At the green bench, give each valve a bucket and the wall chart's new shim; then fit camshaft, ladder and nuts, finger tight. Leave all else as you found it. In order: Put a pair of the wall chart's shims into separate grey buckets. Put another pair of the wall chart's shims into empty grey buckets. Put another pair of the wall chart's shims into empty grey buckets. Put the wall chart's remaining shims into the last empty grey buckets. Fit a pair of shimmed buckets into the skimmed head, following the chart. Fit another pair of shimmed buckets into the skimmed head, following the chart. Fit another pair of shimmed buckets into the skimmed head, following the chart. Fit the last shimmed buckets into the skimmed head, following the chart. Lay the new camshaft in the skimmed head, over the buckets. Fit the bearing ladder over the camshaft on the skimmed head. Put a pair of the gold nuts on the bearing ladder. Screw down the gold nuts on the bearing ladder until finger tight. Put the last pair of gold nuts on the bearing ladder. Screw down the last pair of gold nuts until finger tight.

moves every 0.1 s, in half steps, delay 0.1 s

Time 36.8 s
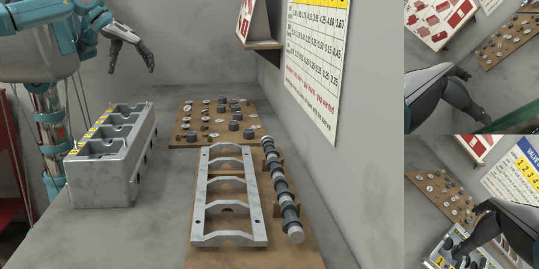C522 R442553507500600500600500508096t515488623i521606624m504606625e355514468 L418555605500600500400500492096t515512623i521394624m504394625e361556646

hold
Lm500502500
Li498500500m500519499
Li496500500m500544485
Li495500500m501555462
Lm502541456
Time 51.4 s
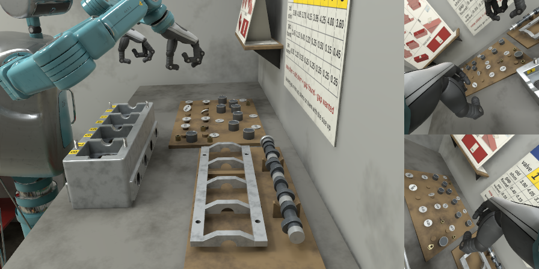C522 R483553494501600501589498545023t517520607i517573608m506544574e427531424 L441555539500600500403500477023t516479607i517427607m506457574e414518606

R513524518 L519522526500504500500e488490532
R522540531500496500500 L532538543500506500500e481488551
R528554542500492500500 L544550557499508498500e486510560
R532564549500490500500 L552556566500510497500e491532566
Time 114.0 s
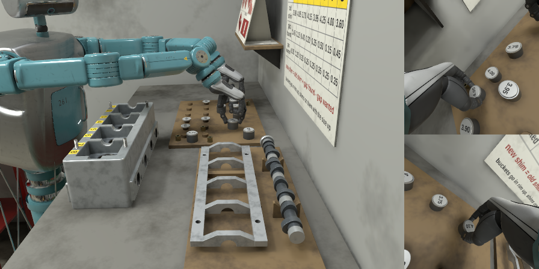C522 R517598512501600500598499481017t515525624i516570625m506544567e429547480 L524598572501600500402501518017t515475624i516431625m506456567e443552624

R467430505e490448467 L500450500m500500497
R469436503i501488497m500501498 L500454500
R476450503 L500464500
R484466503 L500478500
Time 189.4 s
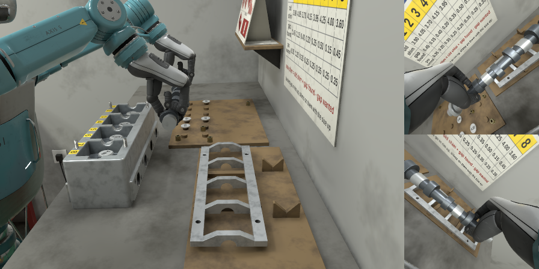C522 R477560408499600500600501498000t516540621i517553622m507545563e404530357 L478560480500600500400500502003t516467623i516443625m507455563e424525547

Rt507528486i504477488 B443516501
B444515500
B448514500
B456512500
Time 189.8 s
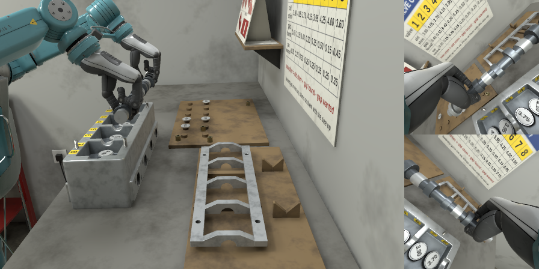C522 R452559419500600499600500498000t516540621i517553622m506545563e380530367 L454560491500600500400500502003t516467623i516443625m507455563e400525557

Rt507526486i505478488 B466509500
Rt506525487i504479489 L502496499 B479506500
B492503500
Ri504480489
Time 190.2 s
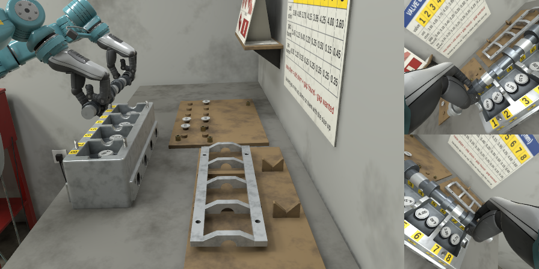C522 R437559425500600500600500499000t516540621i517553622m507545563e364530374 L438559497500600500400500502003t516467623i516444625m507455563e384525564

hold
hold
hold
Rt507526487i504479489
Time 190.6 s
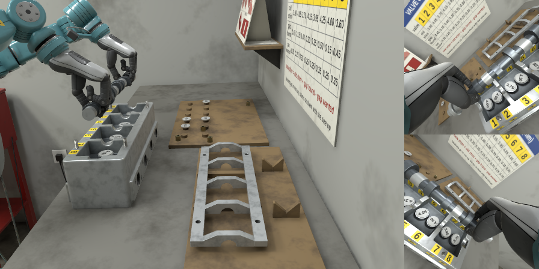C522 R438560425500600500600500498000t516540621i517553622m507545563e364531374 L439560497500600500400500502003t516467623i516443625m507455563e384525564

hold
hold
hold
R497510500 L497508500
R499532498 L499526498503500500500
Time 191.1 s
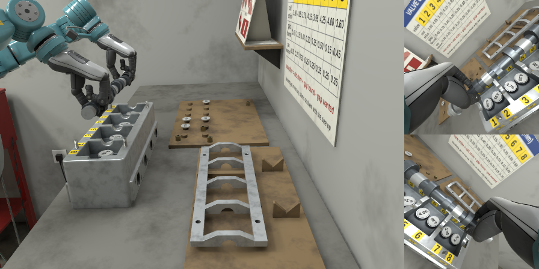C522 R437559425500600500600500499000t516540621i517553622m507545563e364530374 L439560497500600500400500502003t516467623i516443625m507455563e384525564

R499554498503502500500 L500544497
R499564498506502500500 L500554497503502500500
R497560500 L499552498
R497546500 L499544498502500499500
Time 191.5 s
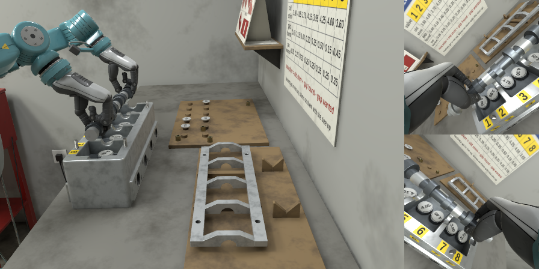C522 R437572425499600502600501498000t516540621i517553622m507545563e364537371 L439571497500600502400500503003t516467623i516443625m507455563e386529564

R497536500502500499500 L497534500
R498530501e498512494 L497528500e501508502
R498520501e499506498 L498520501e501504502
R498510501e499504498 L498510501e502504499
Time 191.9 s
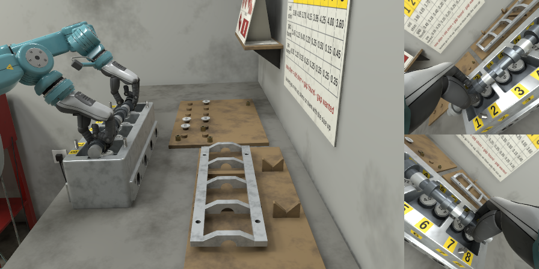C522 R437581425499600502600501498000t516540621i517553622m507545563e364541370 L439579497500600502400500503003t516467623i516443625m507455563e386533565

R497502500e499502498 L497502500e502502499
Le500500500
hold
hold
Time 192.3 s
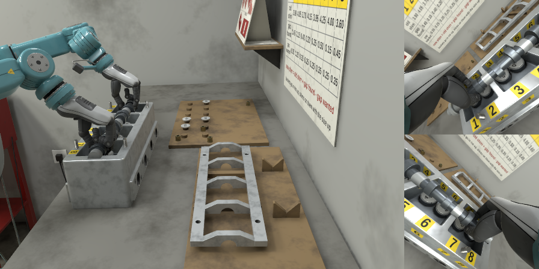C522 R437583425499600502600501498000t516540621i517553622m507545563e364542369 L439581497501600502400500503003t516466623i516443625m507455563e387534565

R498494501
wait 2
L497496500
R498500501t505520491i503484492 L497502500t503482493i504519491
Rt502507498i501494498 Lt501494498i501507498
R498496501t500499500i499500500 Lt500501500i498499500
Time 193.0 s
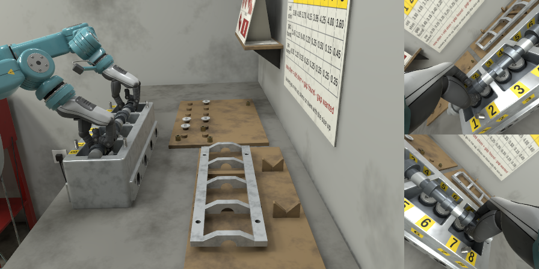C522 R437583425500600502600500498000t517540622i518553622m507545563e364542369 L439582497501600502400501502002t516466623i521444625m507455563e387534565

Rt500499500i499501500 Lt499502500i495498500
Rt500499499i499502500 Lt500502500i498498499
Ri500502500 Lt500502500i499499499
Rt500494500i500506500m500500502 Lt500506501i499494500m500500502
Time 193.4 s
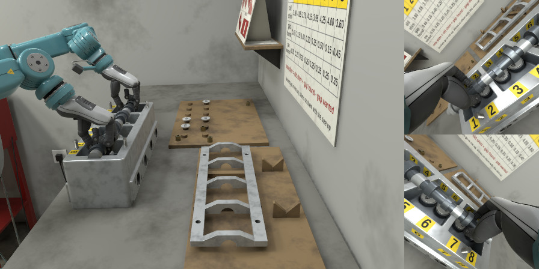C522 R437583425500600503600500498000t516536622i516557623m507545563e364542369 L439581497501600502400501503007t516469623i516440625m507455563e387534565

Rt500488501i500512501m500498504 Lt500509501i500490500
Rt499487502i499515502m500499507 Lt500506501i500490501m500501507
Rt499492502i499508502m500500506 Li500495500m500503506
Ri499502501m500500506 Lt500501500m499501508
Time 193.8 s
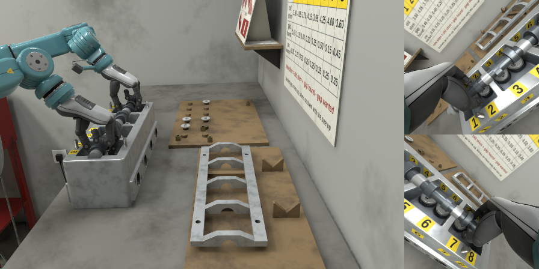C522 R437582425500600503600500498017t516525623i516570625m507543568e364542370 L439581497501600502400501503019t515476624i515430625m507456567e387534565

Rm500500505
hold
Rm499500504 Lm500500502
Rm499501504 L502504499
hold
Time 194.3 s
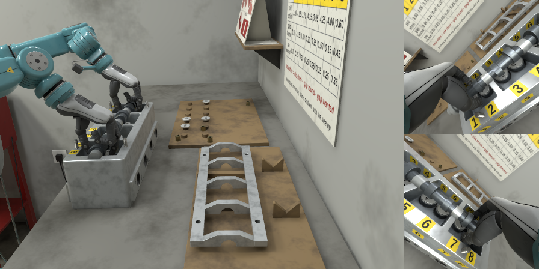C522 R437582425500600502600500498019t515523624i515570625m507543573e364542370 L439581497501600502400501503019t515476624i515429625m506457574e387534565

hold
Rm500501503
hold
R500504497m500501503 L503496500
R500496497 L503480500
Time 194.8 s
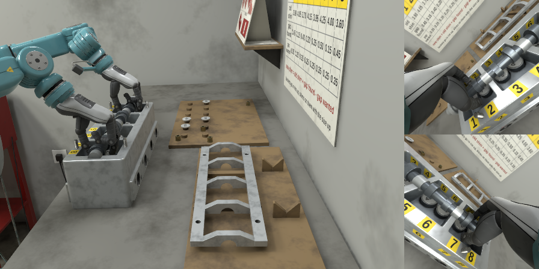C522 R437582425500600502600500498019t515523624i515570625m506543574e364542370 L439582497501600502400501503019t515476624i515429625m506457574e387535565

R502488496 L503460500
R500474497 L508438501
R500462500m500500499 L522430504t500504500i500497500
R500450503m500500498 L557454514500498500500e504480478
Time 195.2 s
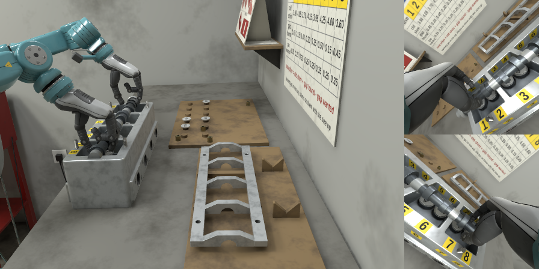C522 R437578425500600502600500498019t515523624i515570625m506544577e364541370 L441572497501600502400501503019t515476624i515429625m506457574e386532564

R503444503 L589484521500496500500e509494474
R509442508e509470519 L603500524500496500500
R514444517500498500500t500496500i500504500e509466526 L606502525500496500500
R522452526499496498500 L605502523499496498500
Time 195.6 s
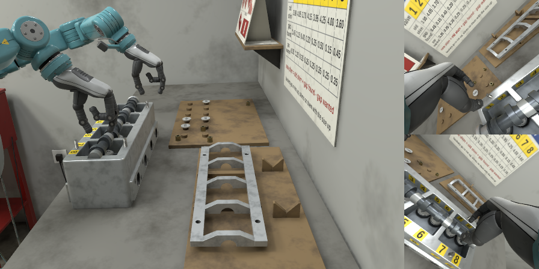C522 R438566426499600502600501498019t515523624i515570625m506544575e365536372 L459568501499600502400499500024t515480624i515426625m506457574e388530559

R527468532499496498500t500497500 L595512521
R530486532498496501500 L563548514499498498500
R526494527 L529572506
R516498521499498498500 L507564502
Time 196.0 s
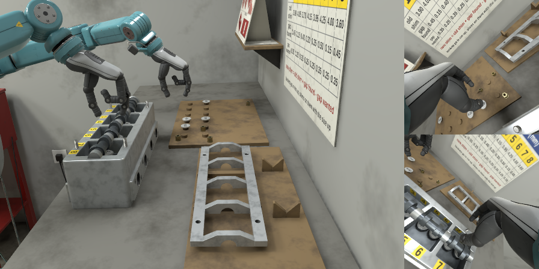C522 R444561432499600502600501501024t515520624i515574625m506544575e369531381 L475574505499600501400499498024t515480624i515426625m506457574e392534547

R509498513 L502540499
L500520500
L500508500
hold
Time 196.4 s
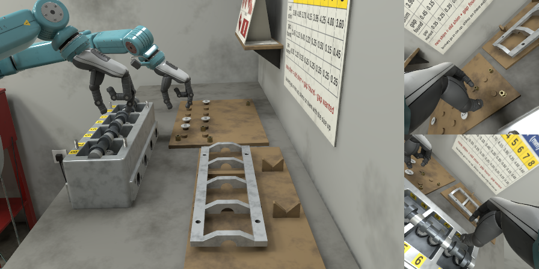C522 R446560435500600501600500502024t515520624i515574625m506544575e370531385 L476582505500600501400500498024t515480624i515426625m506457574e393539549

R500500500
B501499500
B507496498
B517489494
B528482490
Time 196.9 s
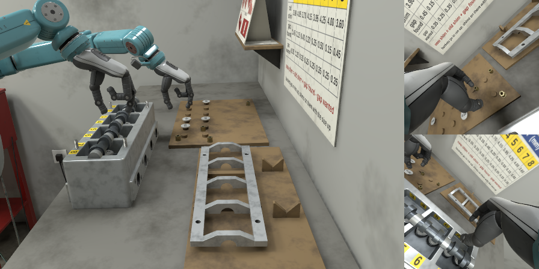C522 R446560434500600501600500502024t515520624i515574625m506544575e371531383 L476581505500600501400500498024t515480624i515426625m506457574e394539548

B537475487
B544470484
B548468483
B550467482
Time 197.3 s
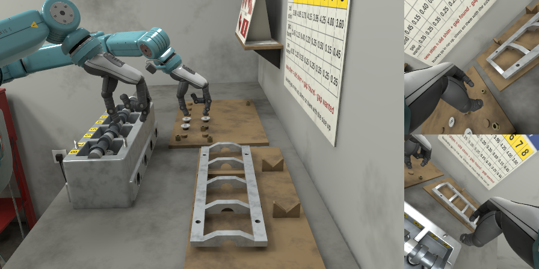C522 R459560415500600501600500498024t515520624i515574625m506544575e381531368 L491582484500600501400500502024t515480624i515426625m506457574e411539531

B549467482
B546469483
B540473485
B533478488
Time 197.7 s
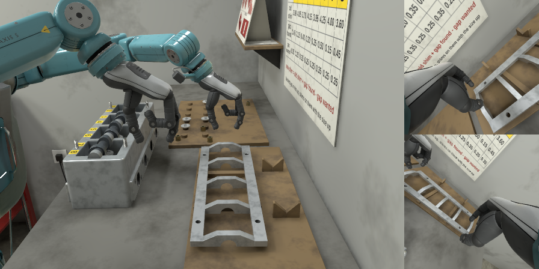C522 R475560388500600501600500492024t515520624i515574625m506544575e395531345 L511582455500600501400500508024t515480624i515426625m506457574e433539506

B523484492
B512492496
hold
hold
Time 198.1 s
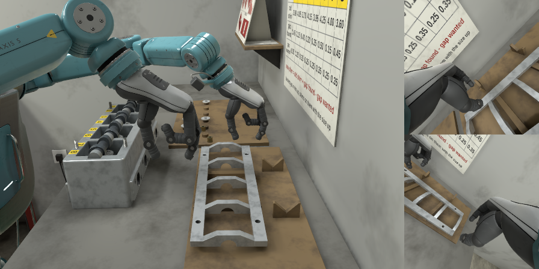C522 R483561373500600501599500489024t515520624i515574625m506544575e401531333 L521582439500600501401500511024t515480624i515426625m506457574e444539493

hold
hold
hold
hold
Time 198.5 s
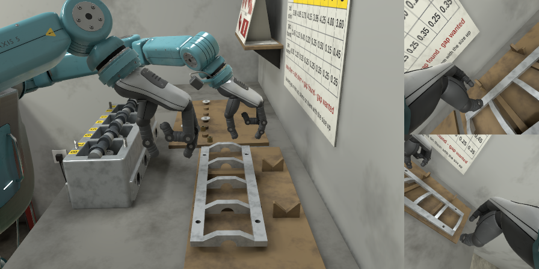C522 R482560374500600501599500489024t515520624i515574625m506544575e401531334 L520582440500600501401500511024t515480624i515426625m506457574e443539494

R504514505 L501504507
R509532508500498500500 L502510511500498500500
R515552514 L504518520
R520568517500498500500 L507524526500498500500
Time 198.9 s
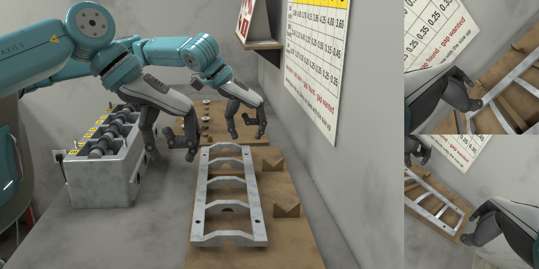C522 R483563375500600501599500490024t515520624i515574625m506544575e402533334 L520583441500600501400500510024t515480624i515426625m506457574e444540495

R523582520500496500500 L508528533500496500500
R525588523499496498500 L507532536498496501500
R524582522499496498500e513536518 L506530532497496500500
R521572519e510530518 L505522527
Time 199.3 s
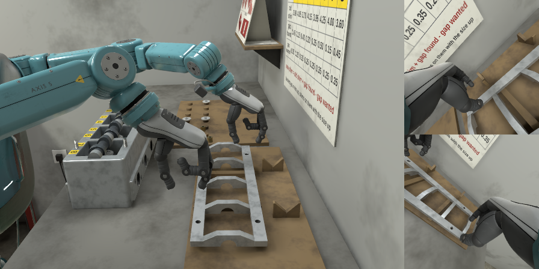C522 R488580379500600501600500492024t515520624i515574625m506544575e405541337 L522588448500600501400500508024t515480624i515426625m506457574e443543499

R515554514500498500500 L503516519500498500500
R509536508 L503512513
R504516505
R501504502 L500500503
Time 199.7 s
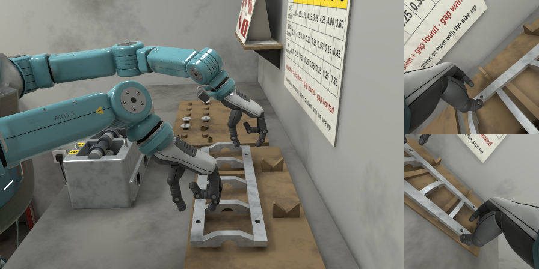C522 R491592382500600500600500494024t515520624i515574625m506544575e407547340 L523592452500600500400500506024t515480624i515426625m506457574e443545502

hold
hold
hold
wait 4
R499504498
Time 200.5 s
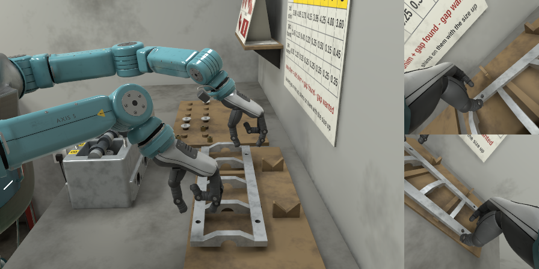C522 R491592382500600500600500494024t515520624i515574625m506544575e407547341 L523592453500600500400500506024t515480624i515426625m506457574e443545503

R500506497
hold
hold
hold
R500512500 L499514498
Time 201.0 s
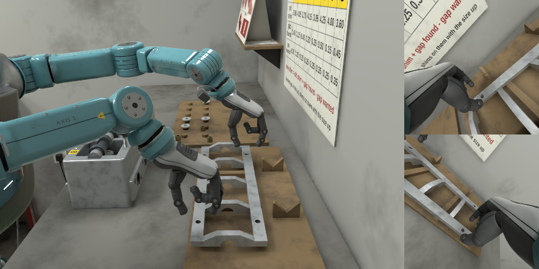C522 R491593382500600500600500494024t515520624i515574625m506544575e407547340 L523592453500600500400500506024t515480624i515426625m506457574e443545502

R500524500500498500500 L497528497500498500500
R500528500 L497532497
R500524500t500503500i500498500 L499528498t500497500i500502500
R499524498t500509500i500492500 L500526500t500491500i500507500
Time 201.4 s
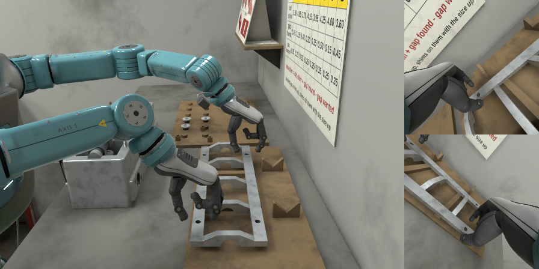C522 R491597382500600500600500495024t515520624i515574625m506544575e407549340 L522597452500600500400500505024t515480624i515426625m506457574e443547502

R499520498t500512500i500489500 L498524501t500488500i500511500
R500512500t500511500i500488500 L500514500t500489500i500511500
Rt500502499i500497499 Lt500499500i500501500
Rt501506498i501494498m500500498 Lt501495498i501504498m500500498
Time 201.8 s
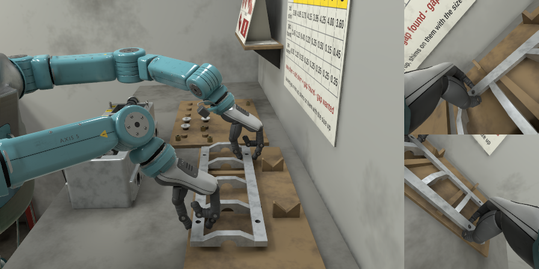C522 R491601382500600500600500495010t515529625i515564626m506544575e407552340 L522601452500600500400500505010t515471624i515436625m506457574e443549503

Rt501513495i502487495m500500497 Lt501488496i502511496m500500497
Rt502517494i503484494m500500497 Lt501483495i502515495m500500497
Rt502516495m500500497 Lm500500497
Rt502517495i503484495m500500497 Lt501483495i502516495m500500497
Ri502484495m500500497 Lm500500497
